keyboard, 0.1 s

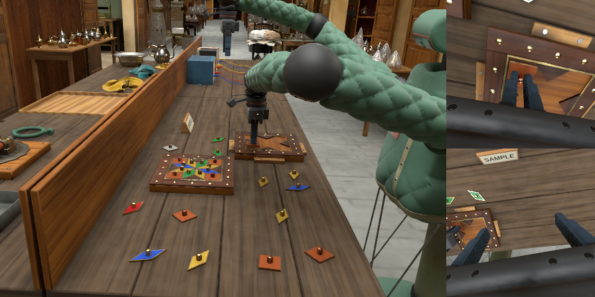R 20 187 1621, 0 100 0, -7 0 100, 110. L 119 444 1295, 0 100 0, 4 0 100, 11. Base. Camera 1318, 1 35 94, 100 -3 0

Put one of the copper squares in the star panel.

L> f1 x11
